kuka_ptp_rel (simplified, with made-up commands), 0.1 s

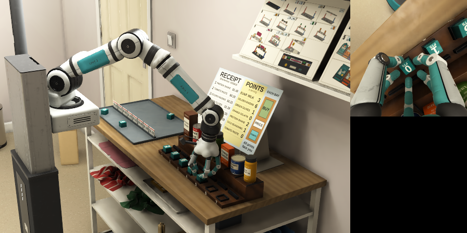R joints 49 54 79 2 55 -47, 456 -440 58, -8 13 -99, 100 -4 -9, 44, tips 0 -31 147, 28 -10 146, 17 24 146, -17 24 146, -28 -9 146. Torso joints 779. Base. Camera -550 -1974 1003, 46 81 -36, 87 -50 0

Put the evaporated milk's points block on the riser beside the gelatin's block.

PTP_REL {A1 -0.69, A2 -2.05, A3 2.57, A4 0.15, A5 -0.78, A6 0.08}
GRIP(53.3)
